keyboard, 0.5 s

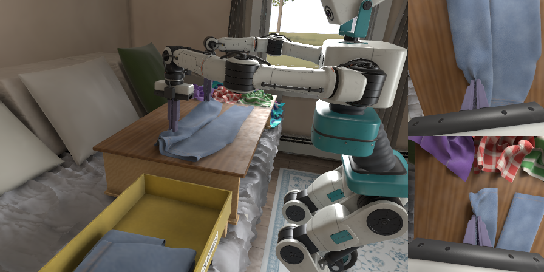R 22 373 1359, -5 100 2, 95 5 -31, 4. L -105 379 973, -4 100 1, 94 4 -35, 4. Base. Camera 1184, 1 39 92, 100 -2 0

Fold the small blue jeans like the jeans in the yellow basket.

R> d3 r51 i2 j7 x1 L> d3 r46 s4 i2 j6 x3
